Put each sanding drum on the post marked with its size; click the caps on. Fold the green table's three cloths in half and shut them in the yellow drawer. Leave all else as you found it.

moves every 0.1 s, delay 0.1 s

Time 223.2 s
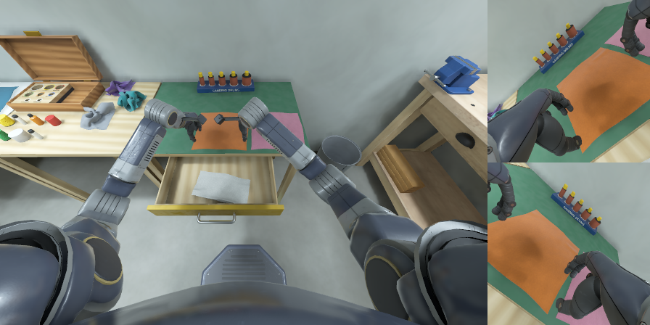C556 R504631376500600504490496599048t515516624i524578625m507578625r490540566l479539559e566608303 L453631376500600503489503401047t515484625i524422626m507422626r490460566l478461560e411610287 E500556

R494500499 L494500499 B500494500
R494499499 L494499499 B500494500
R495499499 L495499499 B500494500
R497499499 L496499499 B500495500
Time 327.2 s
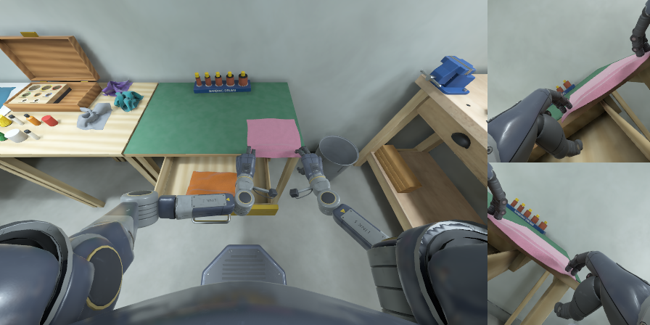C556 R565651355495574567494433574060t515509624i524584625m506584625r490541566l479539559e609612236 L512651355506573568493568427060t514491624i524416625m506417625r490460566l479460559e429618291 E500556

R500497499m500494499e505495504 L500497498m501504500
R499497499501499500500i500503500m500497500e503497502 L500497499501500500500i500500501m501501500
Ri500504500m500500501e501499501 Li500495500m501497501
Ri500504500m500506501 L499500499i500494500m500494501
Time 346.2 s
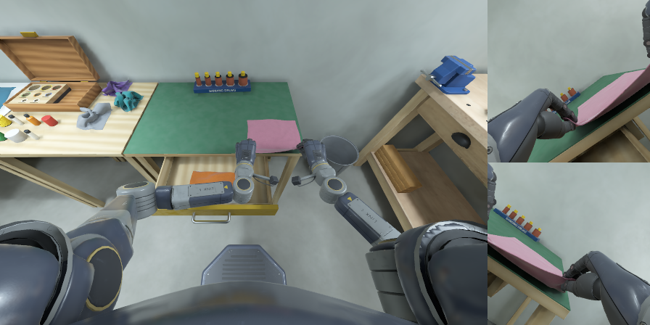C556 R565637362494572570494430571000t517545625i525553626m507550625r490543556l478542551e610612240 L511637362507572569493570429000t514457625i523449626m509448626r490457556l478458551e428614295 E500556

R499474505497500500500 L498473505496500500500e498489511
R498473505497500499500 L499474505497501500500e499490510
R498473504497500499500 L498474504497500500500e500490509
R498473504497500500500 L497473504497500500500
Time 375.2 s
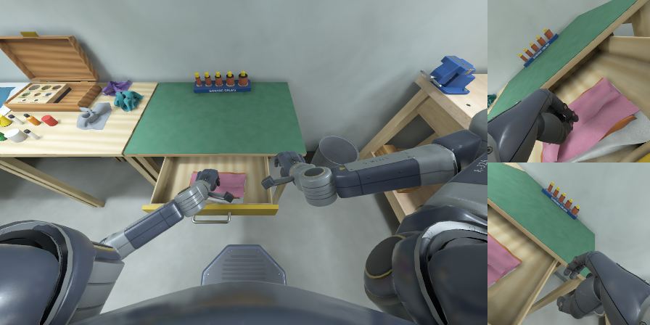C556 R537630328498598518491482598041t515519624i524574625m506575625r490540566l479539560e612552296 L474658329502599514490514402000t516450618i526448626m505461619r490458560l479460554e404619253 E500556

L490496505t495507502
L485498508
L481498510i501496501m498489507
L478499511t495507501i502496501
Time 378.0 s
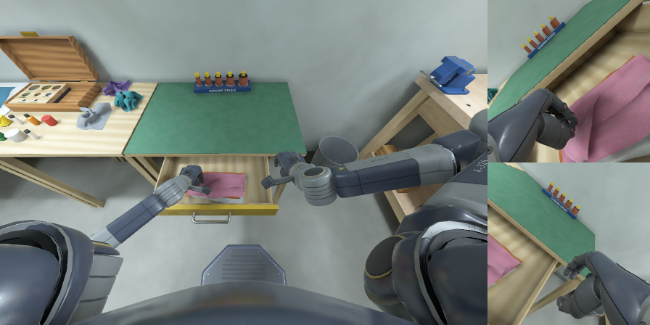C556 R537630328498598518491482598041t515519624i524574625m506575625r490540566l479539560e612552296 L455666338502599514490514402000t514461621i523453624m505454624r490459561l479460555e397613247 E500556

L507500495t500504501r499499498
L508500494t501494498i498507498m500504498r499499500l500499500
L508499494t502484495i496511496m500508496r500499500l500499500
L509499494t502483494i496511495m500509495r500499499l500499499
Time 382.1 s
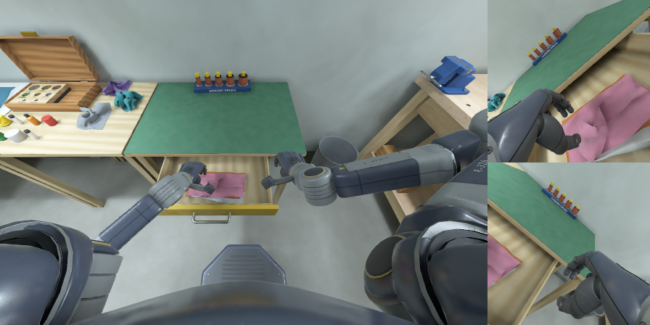C556 R537630328498598518491482598041t515519624i524574625m506575625r490540566l479539560e612552296 L459650333502599514490515402040t515481625i523426626m506426625r490460566l479461559e399614245 E500556

L473496502
L480497501
L488498501
L494498500
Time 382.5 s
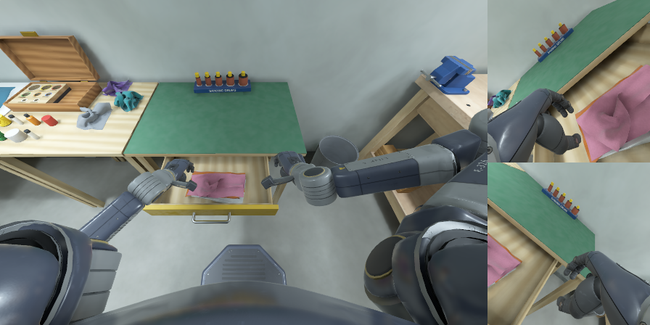C556 R537630328498598518491482598041t515519624i524574625m506575625r490540566l479539560e612552296 L447649334502599514490514402040t515481625i523426626m506426625r490460566l479461559e392607240 E500556

hold
hold
hold
hold
L501501499499506500500
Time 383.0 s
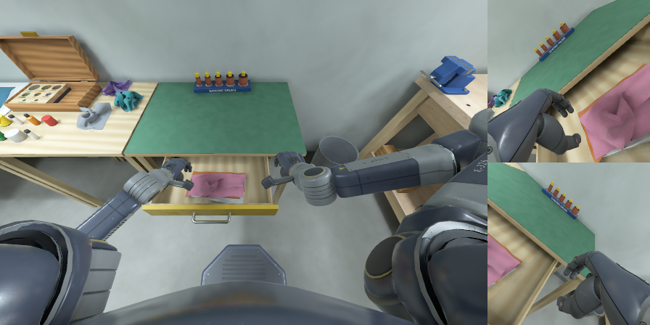C556 R537630328498598518491482598041t515519624i524574625m506575625r490540566l479539560e612552296 L445648334502599514490514402040t515481625i523426626m506426625r490460566l479461559e391606240 E500556

L502501498498512501500
L503502497498514501500
L504503496498515501500
L505504494498515501500
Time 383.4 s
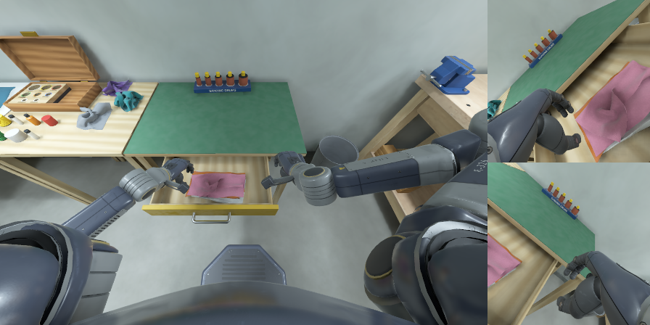C556 R537630328498598518491482598041t515519624i524574625m506575625r490540566l479539560e612552296 L447649333503599511473511404040t515481625i523426626m506426625r490460566l479461559e387599243 E500556

L506505493498514501500
L507506493498514501500
L507506493498515501500
L507506493498514501500
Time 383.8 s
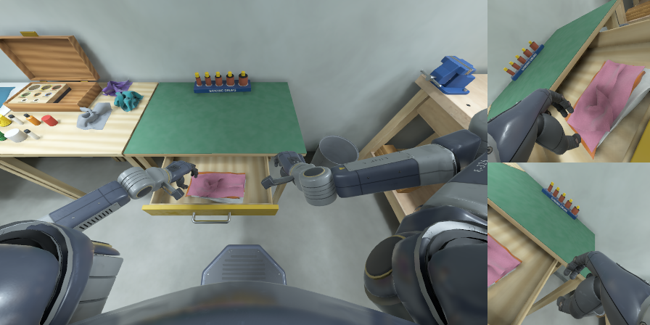C556 R537630328498598518491482598041t515519624i524574625m506575625r490540566l479539560e612552296 L449652331503600507452508413040t515481625i523426626m506426625r490460566l479461559e381588249 E500556

L507507493498514501500
L507507494498514501500
L506507494498515501500
L505508495498515501500
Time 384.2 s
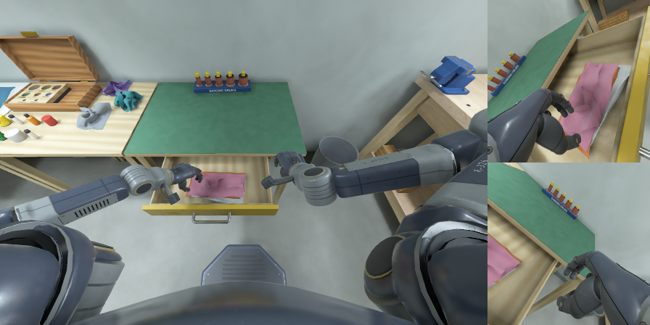C556 R537630328498598518491482598041t515519624i524574625m506575625r490540566l479539560e612552296 L452655328502600504434504425040t515481625i523426626m506426625r490460566l479461559e378577259 E500556

L504507497499513501500e504477528
L503507498499507500500e503495513
L502509498e501509501
L502510497500501500500e501512499
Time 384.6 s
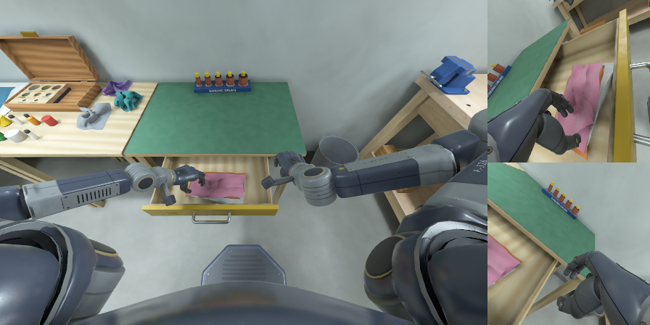C556 R537630328498598518491482598041t515519624i524574625m506575625r490540566l479539560e612552296 L453659327502600501423502436040t515481625i523426626m506426625r490460566l479461559e379568269 E500556

L502511497
L502510498
L502509499
L501507499
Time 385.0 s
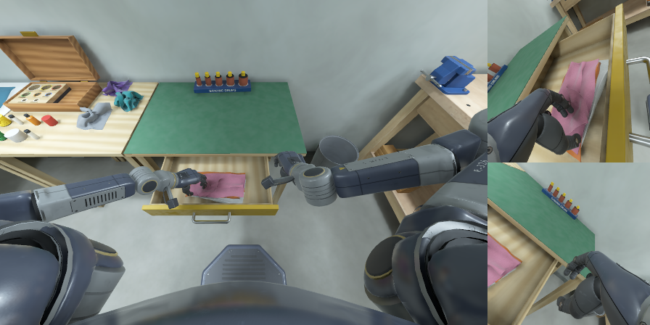C556 R537630328498598518491482598041t515519624i524574625m506575625r490540566l479539560e612552296 L454664326502600501423502436040t515481625i523426626m506426625r490460566l479461559e380573269 E500556

L501504498
hold
L500500499
hold
hold
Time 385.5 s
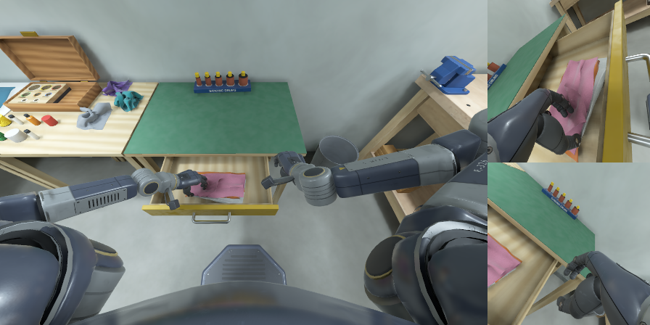C556 R537630328498598518491482598041t515519624i524574625m506575625r490540566l479539560e612552296 L454666326501600501423502436040t515481625i523426626m506426625r490460566l479461559e380575269 E500556

Lt500495499i500505499m501504500
Lt500494499i500506499
Lt500495500i500506500m500505500
Lt500497500i500504500m500505500
Lt500497500i500504500m500505500
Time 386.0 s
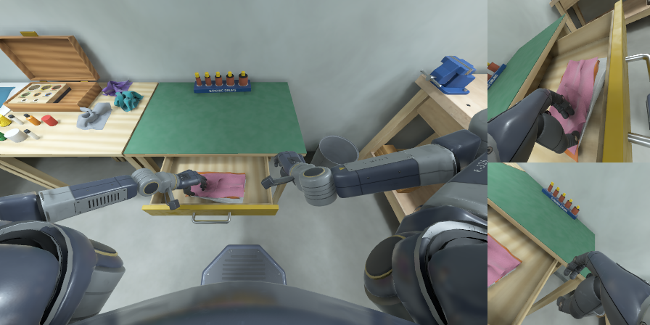C556 R537630328498598518491482598041t515519624i524574625m506575625r490540566l479539560e612552296 L454666326502600501423502436029t515475624i523432625m506431625r490460566l479461559e380575269 E500556

Lt500496500i500505500m500505500
Lm500505500
Lt499496500i500504500m500505500
Lt499496500i500505500m500505500
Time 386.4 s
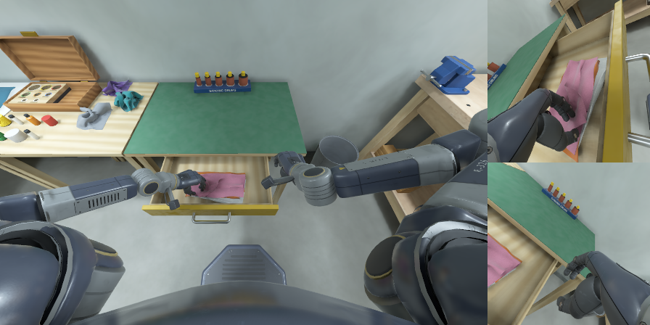C556 R537630328498598518491482598041t515519624i524574625m506575625r490540566l479539560e612552296 L454666326502600501423502436020t516472624i523437625m506437625r490460566l479461559e380575269 E500556

Lt500496500i500505500m500505500
Lt500496500i500505500m500505500
Lt500496500i500505500m500505500
Lt500496500i500505500m500505500
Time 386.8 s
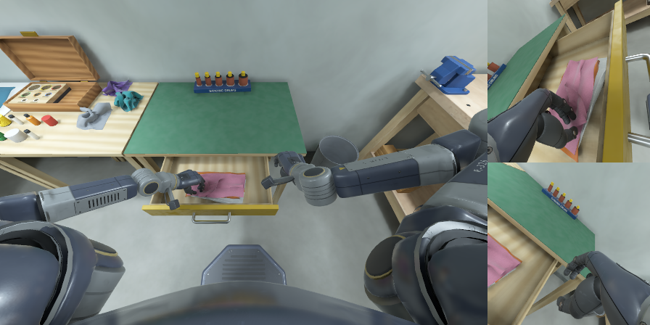C556 R537630328498598518491482598041t515519624i524574625m506575625r490540566l479539560e612552296 L454666326502600501423502436009t515467624i523443625m506443625r490460566l479461559e380575269 E500556

Lt500496500i500505500m500505500
Lt500496500i500506500m500505500
Lt500495500i500506499m500505500
Lt500495500i500505499m500505500
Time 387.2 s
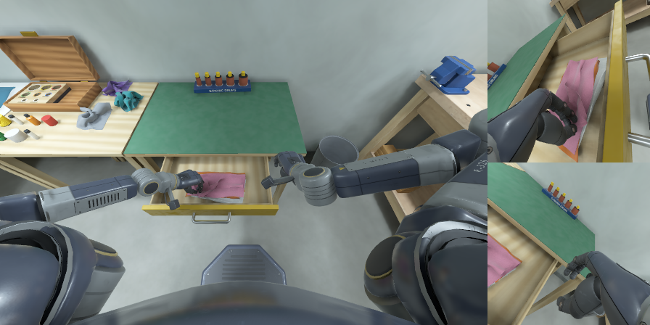C556 R537630328498598518491482598041t515519624i524574625m506575625r490540566l479539560e612552296 L454666326502600501423502436000t515462624i524449626m507449626r490460566l479461559e380575269 E500556

Lt500495500
Lt500494499
Lt500493499
Lt500493499
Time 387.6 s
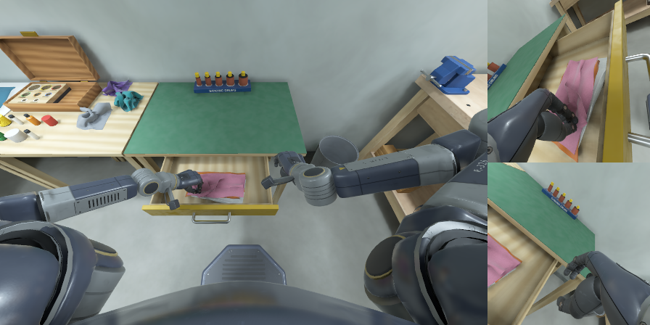C556 R537630328498598518491482598041t515519624i524574625m506575625r490540566l479539560e612552296 L454666326502600501423502436000t515460625i524451625m507451627r490460566l479461559e380575269 E500556

hold
Lt501489496i498506498m499506497r500500499l500500499
Lt502480492i496510496m498510494r500500497l500500497
Lt502475488i495513494m498513492l501500497
Lr500500497
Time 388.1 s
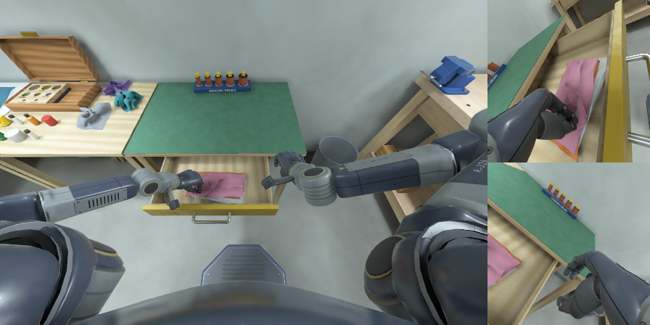C556 R537630328498598518491482598041t515519624i524574625m506575625r490540566l479539560e612552296 L454666326502600501423502436000t515458625i524452625m506452626r490460565l478461558e380575269 E500556

Lr500500497l501499498
Ll501499498
Lr500500497l500500498
Lr500500497l500500498
Ll500500498
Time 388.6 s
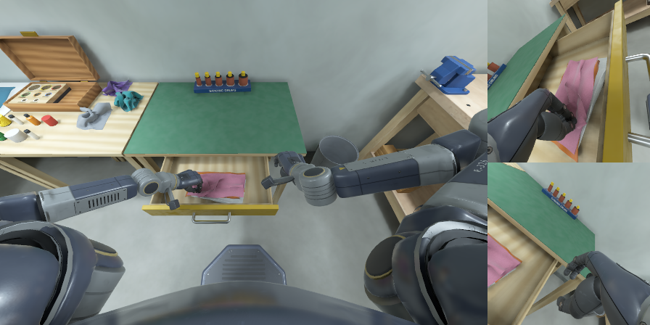C556 R537630328498598518491482598041t515519624i524574625m506575625r490540566l479539560e612552296 L454666326502600501423502436000t514457624i521451625m505452626r490460560l479460555e380575269 E500556

Lr500499498l500499498
Lr499499498
Ll500499499
Lr499499499l500499499
hold
Lr500499499
Lr500498499
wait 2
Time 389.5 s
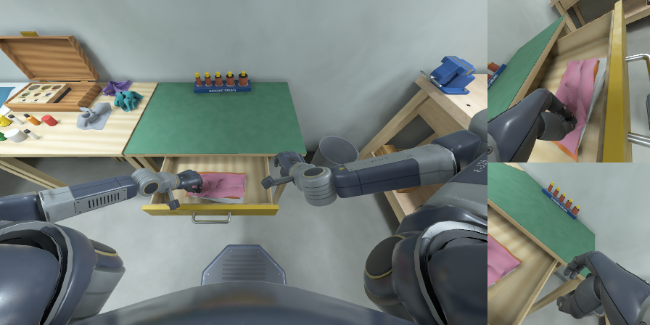C556 R537630328498598518491482598041t515519624i524574625m506575625r490540566l479539560e612552296 L454666326502600501423502436000t514457624i521451625m505452626r490457556l478458551e380575269 E500556

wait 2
R497501499499500500500t500508500i500492500m500492500
R493502500497500500500t500511500i500488500m500489500e490497509
R486503502496500500500t500511500i500488500m500488500
R481505503496500500500t500509500i500494500m500495500
R477507504496500499500t500502500i500497500m500496500
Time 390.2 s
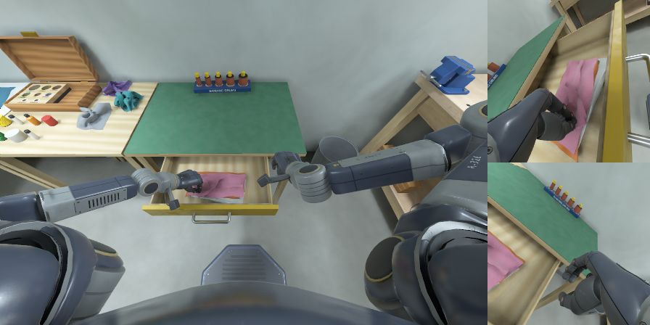C556 R533631329498599514491486599021t515528624i524564626m506565625r490540566l479539560e608552300 L454666326501600501423502436000t514456624i521451625m505452626r490457556l478458551e380575269 E500556

R474508505497501499500t500502500e474512523
R472510504497501500500i500498500m500499500e471512522
R470510505496500500500t501508498i499495498m500496498r500500498l500501498e472513519
R471511505496500500500t500501500i500499500m500499500r499500500l500501500e472511517
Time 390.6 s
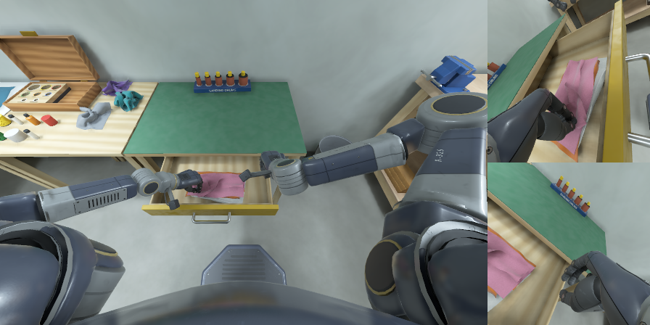C556 R522635331499600508492492599014t515532624i524560626m506561625r490540566l479539560e597557309 L454665326502600501423502436000t514456624i521451625m505452626r490457556l478458551e380575269 E500556

R473512505497500500500t501506498i499497499m500496499r500500499l500500499
R476512505497500500500t500497501i500503501m500501501r500500501l500500501
R479512504496500500500
R482513504496500500500
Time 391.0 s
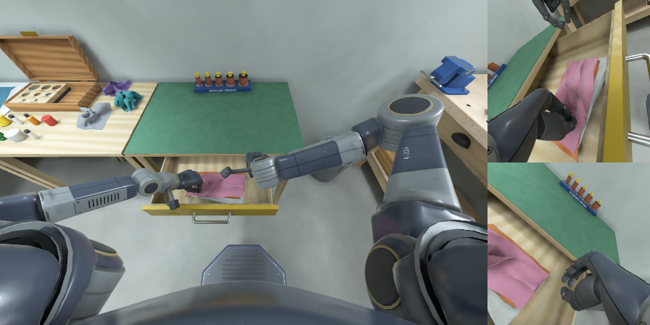C556 R510640333500600502492498600007t516537623i523558625m506558624r490540565l479539559e586562315 L454666326502600501423502436000t514456624i521451625m505452626r490457556l478458551e380575269 E500556

R484514505496500500500e483509505
R485516505496500500500e483507505
R486519505496500500500
R488519505496500500500
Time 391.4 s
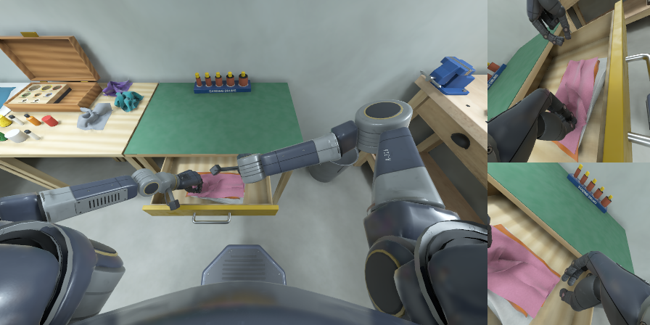C556 R502647335500600495492505600012t515533624i523560625m506560625r490540566l478539559e578567318 L454666326501600501423502436000t514456624i521451625m505452626r490457556l478458551e380575269 E500556

R489518504496500500500
R492517503496500500500
R495515502496500500500
R498514501e495506500
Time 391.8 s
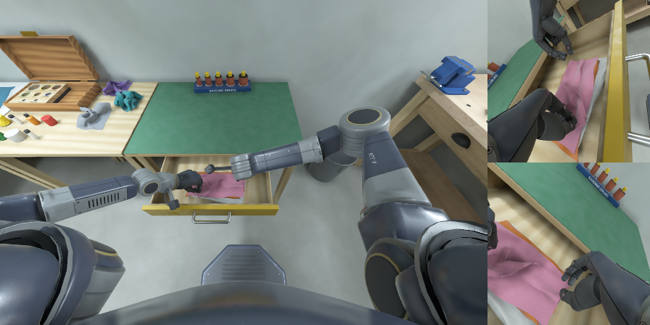C556 R497656337501599489492511599012t515533624i523560625m506560625r490540566l478539559e573572319 L454666326502600501423502436000t514456624i521451625m505452626r490457556l478458551e380575268 E500556

R500513500
R501511499
R501511498
R501510499
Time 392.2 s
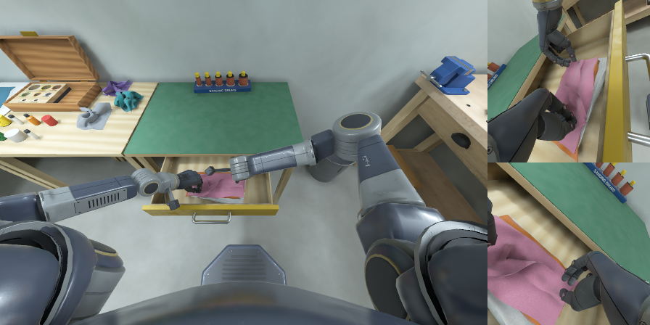C556 R497662338501599487492513599012t515533624i523560625m506560625r490540566l478539559e571575319 L454666326502600501423502436000t514456624i521451625m505452626r490457556l478458551e380575268 E500556

R501509500
R501506499
R501503499
R501501500
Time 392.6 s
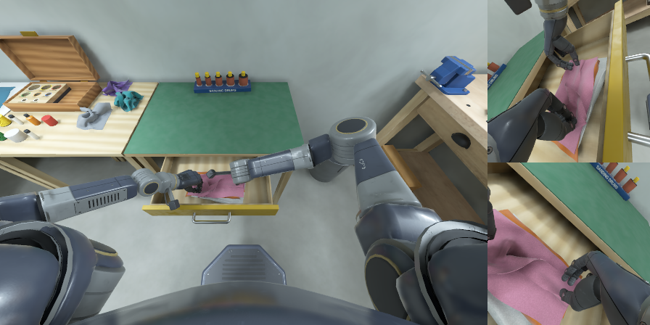C556 R497666337501599487492513599012t515533624i523560625m506560625r490540566l478539559e570578318 L454666326502600501423502436000t514456624i521451625m505452626r490457556l478458551e380575268 E500556

hold
hold
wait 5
R501500497
R501500496
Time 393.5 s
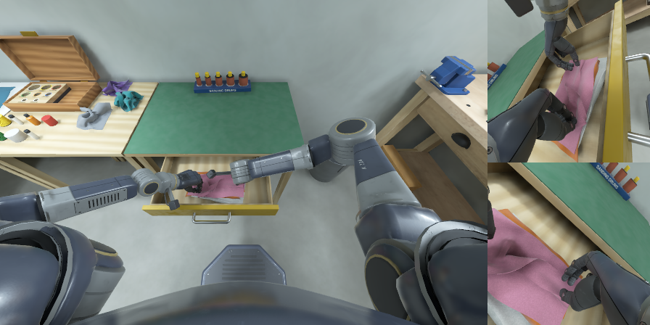C556 R497666338501599487492513599012t515533624i523560625m506560625r490540566l478539559e570578318 L454666326502600501423502436000t514456624i521451625m505452626r490457556l478458551e380575268 E500556

R502500494
R501500491e499498501
R501500489
R501500489
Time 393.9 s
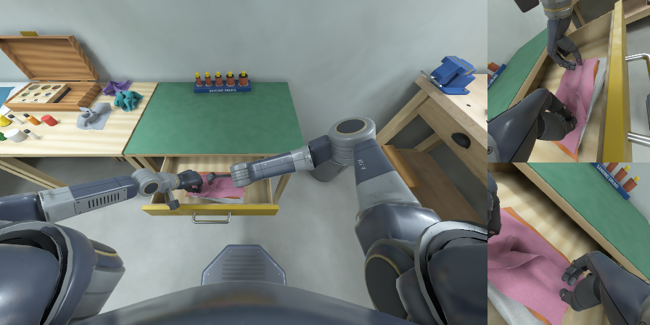C556 R497666335501599487492513599012t515533624i523560625m506560625r490540566l478539559e570578318 L454666326502600501423502436000t514456624i521451625m505452626r490457556l478458551e380575268 E500556

R501500490
R500500491
R501500493
R501500495
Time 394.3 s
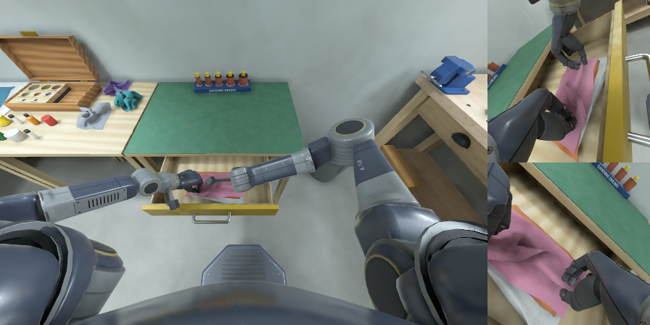C556 R497666331501599487492513599012t515533624i523560625m506560625r490540566l478539559e570579318 L454665326502600501423502436000t514456624i521451625m505452626r490457556l478458551e380575268 E500556

hold
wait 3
R501500499
R501501498
R501502498
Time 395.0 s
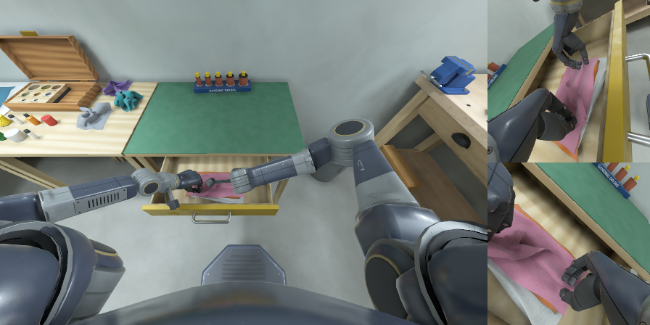C556 R497667330501599487492513599012t515533624i523560625m506560625r490540566l478539559e570579318 L454666326502600501423502436000t514456624i521451625m505452626r490457556l478458551e380575268 E500556

R500501497
R500500496
R501500494
R501500492
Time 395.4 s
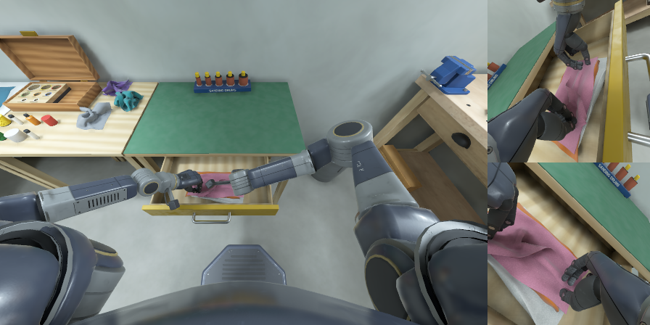C556 R497667329501599487492513599012t515533624i523560625m506560625r490540566l478539559e570580318 L454666326502600501423502436000t514456624i521451625m505452626r490457556l478458551e380575268 E500556

R501500491
R501500491e498498501
R501500491
R500499493
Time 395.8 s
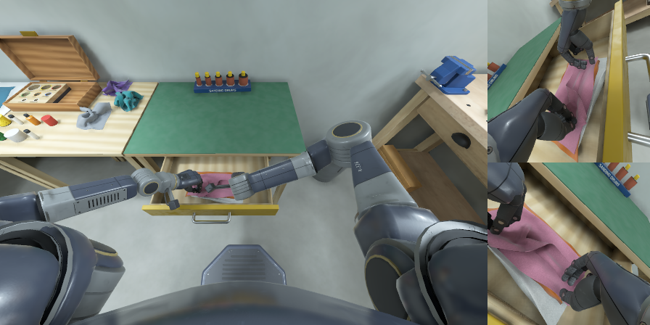C556 R497667325501599487492513599012t515533624i523560625m506560625r490540566l478539559e569581318 L454666326502600501423502436000t514456624i521451625m505452626r490457556l478458551e380575268 E500556

R501499494
R501499496
R501500498
hold
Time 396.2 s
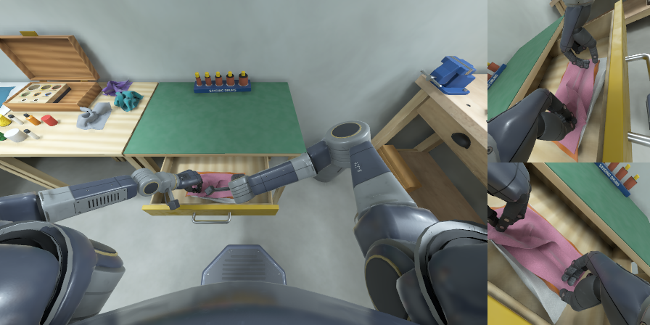C556 R497667324501599487492513599012t515533624i523560625m506560625r490540566l478539559e569581318 L454666326502600501423502436000t514456624i521451625m505452626r490457556l478458551e380575269 E500556

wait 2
L501501499
L500503499
L500505499
L500504499
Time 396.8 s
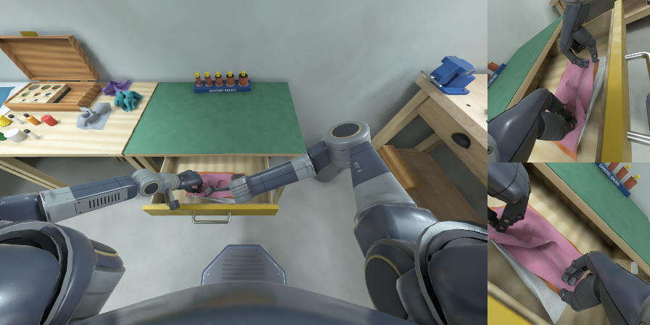C556 R497667324501599487492513599012t515533624i523560625m506560625r490540566l478539559e569581318 L454667326502600501423502436000t514456624i521451625m505452626r490457556l478458551e380575269 E500556

L500502499500502500500e501499504
L498501500500504500500e501494507
L496500500500505500500e500493505
L495499500500505500500
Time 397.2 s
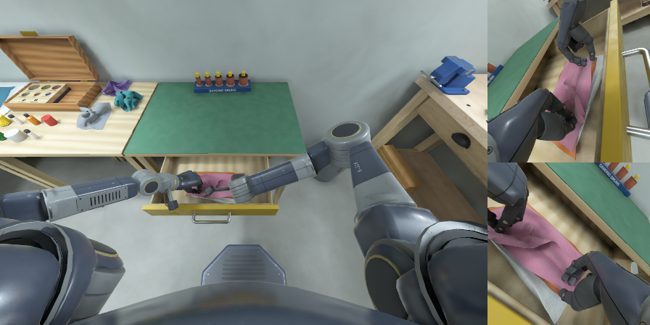C556 R497667324501599487492513599012t515533624i523560625m506560625r490540566l478539559e569581318 L453668326502600501420502439000t514456624i521451625m505452626r490457556l478458551e381574270 E500556

L495500500500505500500
L495500500500505500500
L494499501500505500500
L495499501500505500500
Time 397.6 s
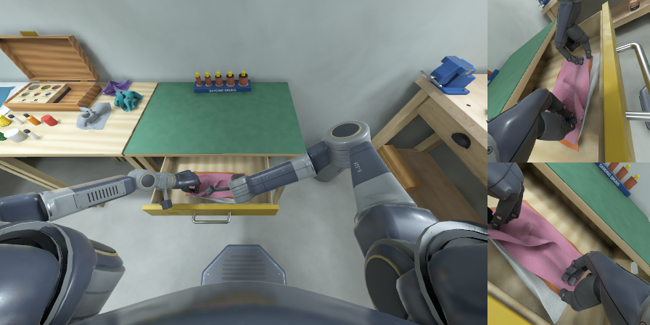C556 R497667324501599487492513599012t515533624i523560625m506560625r490540566l478539559e569581318 L451668327502600501416502446000t514456624i521451625m505452626r490457556l478458551e380575268 E500556

L495500500500505500500e500505496
L495500501500505501500e500504497
L495499502500505501500e501507497
L494500502500505500500e501507497
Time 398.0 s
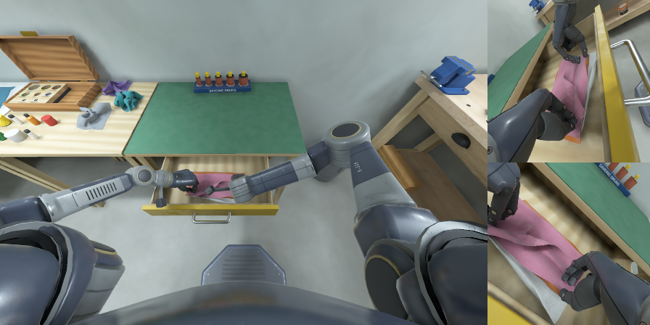C556 R497668324501599487492513599012t515533624i523560625m506560625r490540566l478539559e569581318 L448668327502600501412502453000t514456624i521451625m505452626r490457556l478458551e380578265 E500556

L494500501501505500500
L495500501501505500500
L497499501500505500500
L499499500500505500500
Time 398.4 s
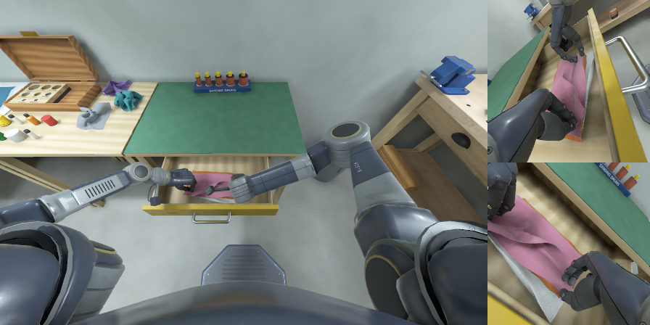C556 R497667324501599487492513599012t515533624i523560625m506560625r490540566l478539559e569581318 L445668328502600501409502460000t514456624i521451625m505452626r490457556l478458551e381581264 E500556

L500500500500503500500
hold
hold
hold
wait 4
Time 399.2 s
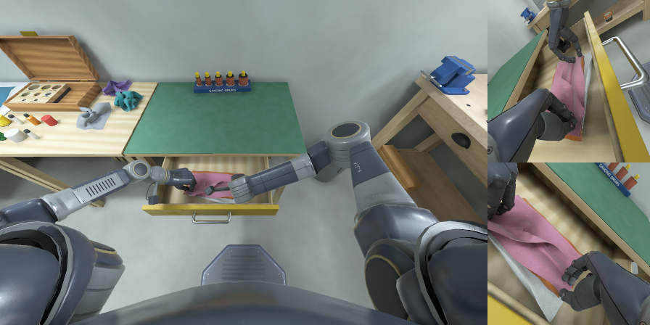C556 R497667324501599487492513599012t515533624i523560625m506560625r490540566l478539559e569581318 L445668329502600501407502463000t514456624i521451625m505453626r490457556l478458551e381582264 E500556

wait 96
R501497499500499500500t500491500i500509500m500509500 L501496499t503481492i499511495m500509494r500501501
R501493499501499500500t500488500i500512500m500513500 L501493499500499500500t502497497i502498499m501495498r500500503l500500503
R501489500502499500500m500511500 L501490499500498500500t501516500i502482501m501481500r500504506l501502507
R501487501502498500500 L501487499t500522500i501480501m500478500r500502505l500501505
R501487501 L501486499500499500500i500484500m500481501r500501503
